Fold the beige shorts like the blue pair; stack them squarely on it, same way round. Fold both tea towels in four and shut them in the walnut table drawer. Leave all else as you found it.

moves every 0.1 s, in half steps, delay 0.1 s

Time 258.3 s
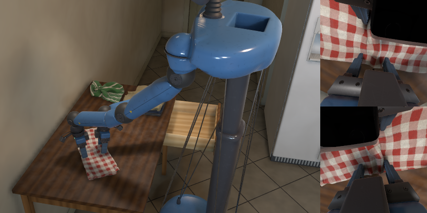C532 R428805624488599495463500593061e509724643 L405806615511599504536500407062e465717582

R501510502
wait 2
R503510500502500499490 L502506499500500497490
R503508500502500499490 L502508499500500497490
R501508502500500500490 L502508499500500500490
R501510502
R501510502500500500490 L503506500500500497490
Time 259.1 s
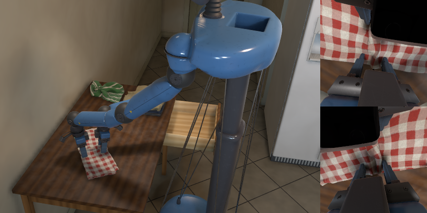C532 R428805624488599495463500593051e509723643 L405806615510599504536500407052e465717582

R501510502500500500490 L503506500500500497490
R501510502502500499490 L500508500500500500490
R501508502502500499490 L500508500500500500490
R503508500500500500496 L502508499500500497496
R501510502
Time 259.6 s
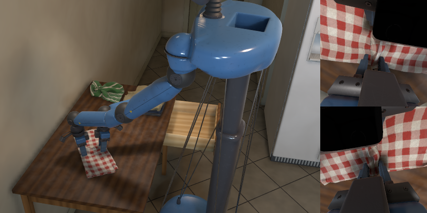C532 R428805624489599496463500593029e509723643 L405806615511599504536500407029e465717582

L502506499
hold
R501510502
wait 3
R501510502500500500490 L502506499500500500490
R501510502500500500490 L502506499500500500490
R501510502500500500490 L502508499499500498490
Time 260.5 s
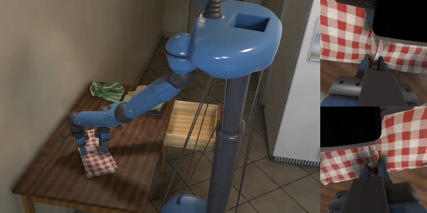C532 R428805624488599495463500593029e509723643 L405806615511599505536500407029e465717582

hold
R501510502502500499490 L502506499
R501510502502500499490 L502506499502500499490
R501510502500500500490 L502506499502500499490
R501510502500500500494 L502506499499500498495
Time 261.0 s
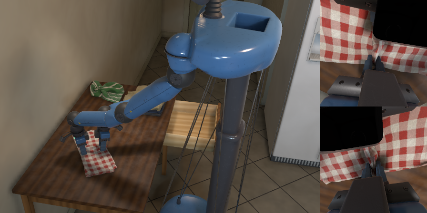C532 R428805624489599496463500593011e509723643 L405806615511599505536501407010e465717582

R502510503500500500495 L502506499499500498495
R502510503
L500508500
hold
R502510503500500497490
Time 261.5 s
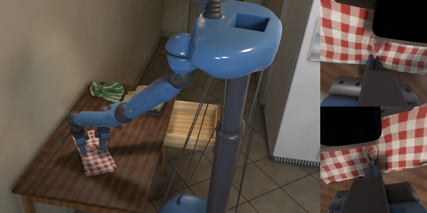C532 R428805624488599495463500593005e509724643 L405806615511599505536500407006e465716582

L502506499
R502512503
hold
R502510503 L500508500
hold
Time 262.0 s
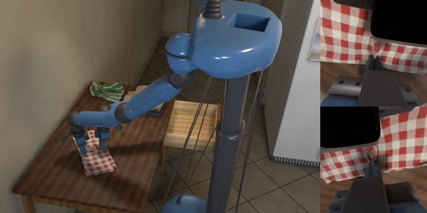C532 R428805624488599495463500593005e509724643 L405806615511599505536500407006e465717582

hold
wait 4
R502506503 L502504499e500496500
R502492503e500482500 L502492499e500484500
R501474502e499466498 L500472500e500468500
R500456500e500460500 L498454501e502462499
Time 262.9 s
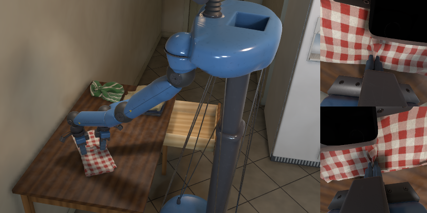C532 R428804624489599495463500593005e509722643 L405805615511599504536500407006e465715582

R502448499e503462500 L502446499e506466498
R503454500e503462500 L504452499e504466499
R503460500e500462500 L503460500e500462500
R500462500e500462500 L500464500e498460501
R497468500e497460500 L500470500e496456501
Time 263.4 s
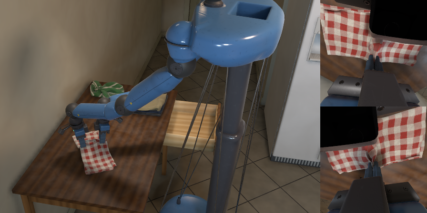C532 R428792624489599495463500593005e510712643 L405792615511599504536500407006e466705582

R498482501e493462498 L500482500e491458505
hold
R502500499
R502500499
hold
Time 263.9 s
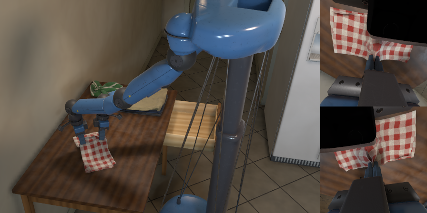C532 R428788624489599495463500593005e509705643 L405788615512599504536500407006e465697582

hold
hold
hold
hold
hold
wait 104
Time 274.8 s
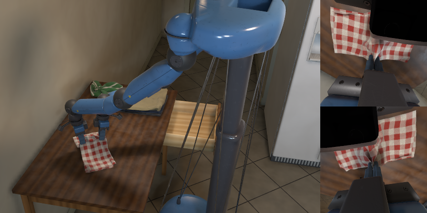C532 R428788624489599495463500593005e509705643 L405788615512599504536500407006e465698582

hold
hold
hold
hold
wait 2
R500486500 L500486500
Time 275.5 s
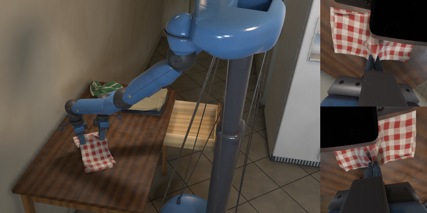C532 R428788624489599495463500593005e509705643 L405788615512599504536500407006e465698582

R500472500 L500472500
R503456500 L502456499
R503444500501502502500 L502446499
R503442500 L502440499
R500442500 L503440500500498500500
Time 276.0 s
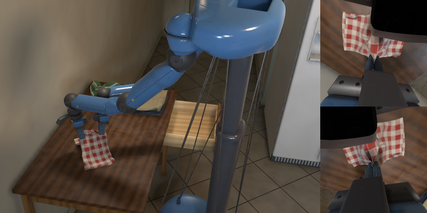C532 R428777624488599496464500593005e512707644 L405777615511599505536500407006e469702580

R500440500502500499500 L503440500
R501436502503498500500 L502436499503498500500
R503432500504498502500 L502432499506498501500
R504430499507498502500 L506432498506498501500
R504438499507498502500 L506438498504498502500
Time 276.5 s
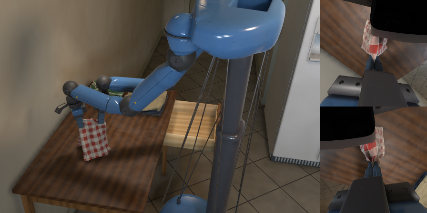C532 R429759624487599498463497593005e514708644 L405759615510599508538503408006e472705578

R506450501507496502500 L506450498505498504500
R507468502507490502500 L510468500507492502500
R509482508505484504500 L514482505506484501500
R514488517504480502500 L520488510504480502500
R516490528505480504500 L527490515505480504500
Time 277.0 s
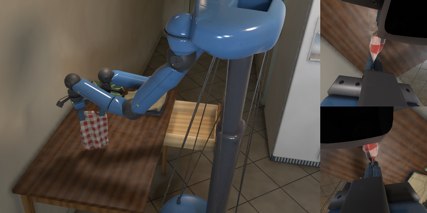C532 R431749626484599502454491589005e515709643 L408749615506599513546509412006e475707576

R523492536505480504500 L532490518505478504500
R526492540505478504500 L537492522505478504500
R526492543505478504500 L538494523505480504500
R525494542505478504500 L538494523504480502500
R522498538505478504500 L537496522504478502500
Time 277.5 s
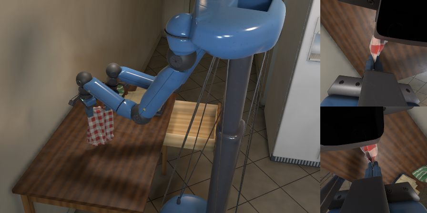C532 R437747636480598503438485577005e523714647 L418747621500598519563515423006e485713575

R520500535504480502500 L535500519504478502500
R520500532503480500500 L533500520504480502500
R521498530503478500500 L533500520501480502500
R521498530502478503500 L535500519501478502500
R521500530501478502500 L535498519501478502500
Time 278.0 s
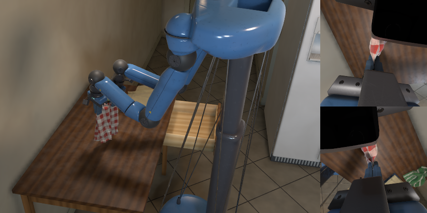C532 R443746645478598502424481562005e530717652 L427746626493598521577518439006e494717574

R521500530501478502500 L536498517501478502500
R519500528501478502500 L535500519501478502500
R518500529501478502500 L535500519501478502500
R518500526501478502500 L535500519503480500500
R514500522501482502500 L529500515500484500500
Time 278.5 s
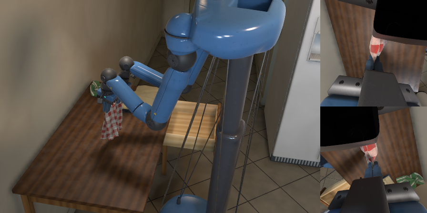C532 R449747654476597498413480544005e536720655 L437746631487597520588520457006e501719573

R511500517500488500500 L521500511500488500500
R506500508500494500500 L511500507
hold
hold
hold
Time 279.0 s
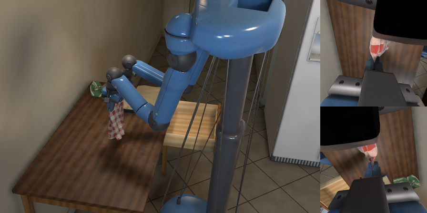C532 R451747656476597496410479537005e539720656 L441747633486597519591521463006e504720572

hold
L502498499
hold
hold
hold
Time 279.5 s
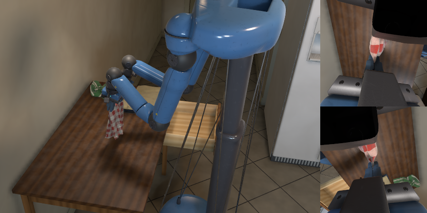C532 R451747656476597496410479537005e539720656 L441746633486597519591521463006e504720572

hold
hold
hold
hold
hold
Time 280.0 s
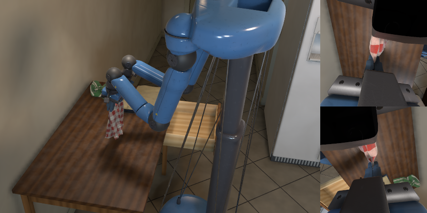C532 R451747656476597496410479537005e539720656 L441746633486597519591521463006e504720572

hold
hold
hold
hold
hold
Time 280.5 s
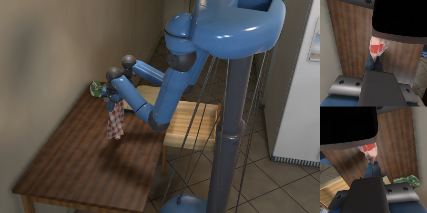C532 R451747656476597496410479537005e539720656 L441746633486597519591521463006e504720572

hold
hold
hold
hold
hold
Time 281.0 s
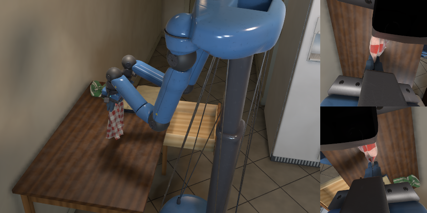C532 R451747656476597496410479537005e539720656 L441746633486597519591521463006e504720572

hold
hold
hold
hold
hold
hold
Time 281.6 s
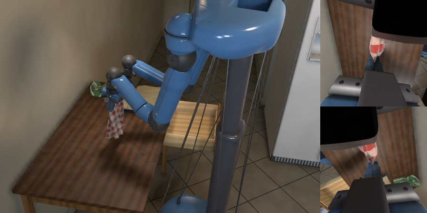C532 R451747656476597496410479537005e539720656 L441746633486597519591521463006e504720572

hold
hold
B497499500
B490496502
B480492504
B470489505
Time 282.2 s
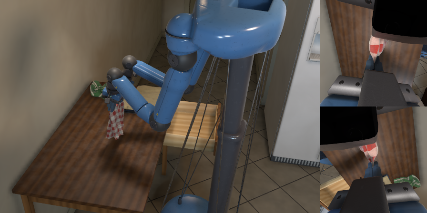C532 R452747656476597496409479537005e540720656 L443747633486597519591520464006e506720572

R513492500501498502500 B461486506
B453483507
R509496498 B448480508
B445479509
B443478510
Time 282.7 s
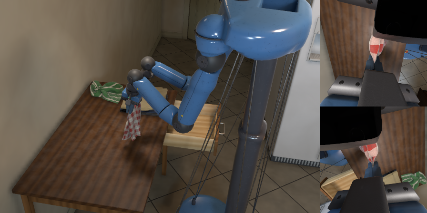C532 R479746652476597496408479534005e563720655 L470746629485597519592521466006e531720570

B442478510
B443478509
B445479509
B449481508
B455483507
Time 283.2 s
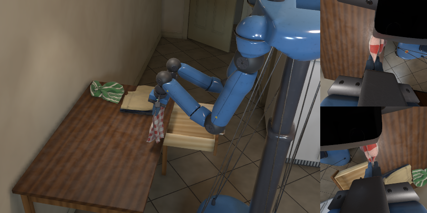C532 R511746649476597495407479530005e595720655 L503746625484597518593521469006e567720569

B462486506
B471489505
B480492503
B490496502
B497498501
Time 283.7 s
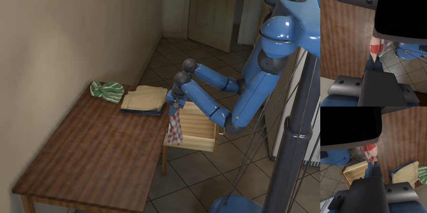C532 R529746648476597495407478529005e615720655 L521746624484597518593521471006e588720569

B500495501
B500488502
B499481503
B498475504
B497470504
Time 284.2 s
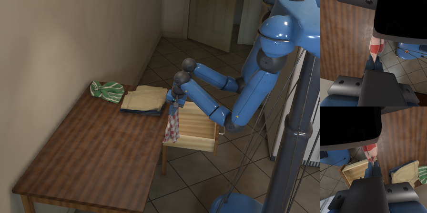C532 R529747652477597495406479528005e617720659 L522747628484597518594520472006e590720573

B497464505
B497460506
B497456507
B497453508
B497449508
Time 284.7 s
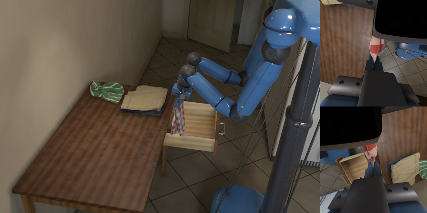C532 R536747670476597494406479526005e623720678 L530746646484597517594521474006e598720591

B497447508
B497445509
B497444509
B496443509
B496443509
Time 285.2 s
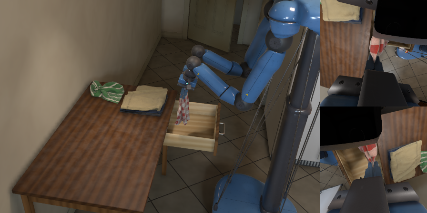C532 R545746696477597493405479523005e631720706 L539746671483597517595521477006e609720618

B497444509
B497446509
B497448508
B497451508
B497454507
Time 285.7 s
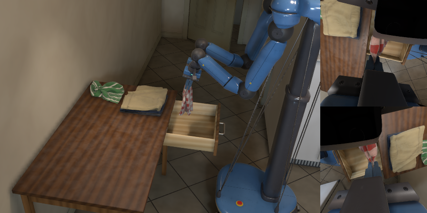C532 R552747721477597492404479519005e638720734 L547746697482597516596521481006e619720646

B497458507
B498463506
B498468505
B498473504
B499479503
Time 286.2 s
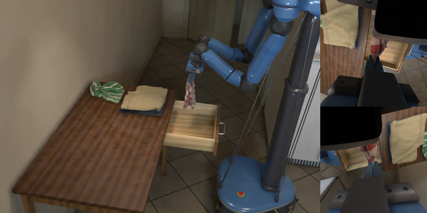C532 R556747739477597491404479517005e642720755 L552746715482597515596521483006e626720666

B499485502
B499491502
hold
hold
hold
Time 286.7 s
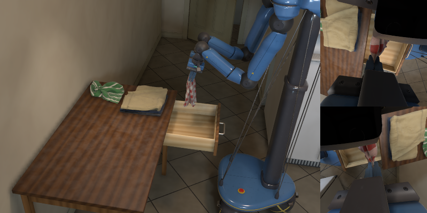C532 R558747744477597491404479516005e643720762 L553746719482597515596521483006e628720673

hold
hold
hold
hold
hold
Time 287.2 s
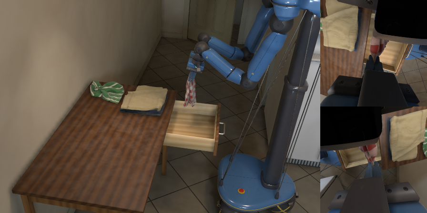C532 R557747744477597491404479516005e643720762 L553746719482597516596521484006e628720673

hold
hold
hold
hold
hold
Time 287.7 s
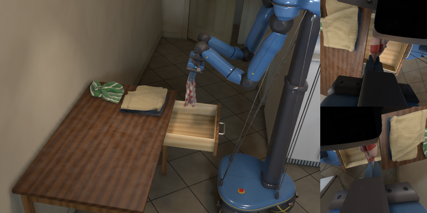C532 R557747743477597492404479516005e643720762 L553746719482597516596521484006e628720673

R500502500 L500502500
R500514500e500514500 L500514500e500514500
R502530499e500532500 L502530499e500532500
R500542500e500542500 L502542499e500542500
R500550500e503542500 L500550500e502542499
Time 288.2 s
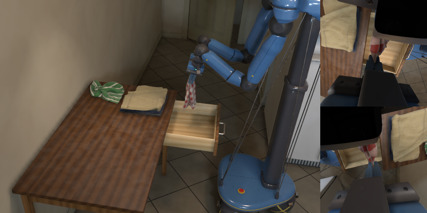C532 R558752743477597491404479516005e644724762 L553751719482597516596521484006e628724673

R500548500e503540500 L498548501e502540499
R500540500e500540500 L500540500e500540500
R500536500e500540500 L500536500e500540500
R500536500e500540500 L500536500e500540500
R500536500e500540500 L500536500e498540501
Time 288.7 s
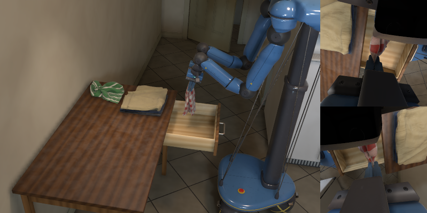C532 R557764744477597491404479516005e644735762 L553764719482597516596521484006e628735673

R500528500e496540498 L500528500e497540502
R500512500e496524498 L500512500e497524502
hold
hold
hold
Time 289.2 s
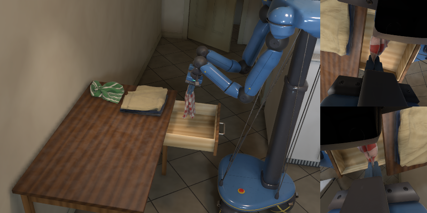C532 R557769744477597491404479516005e643743762 L553769719482597516596521484006e628743673

hold
hold
hold
hold
hold
hold
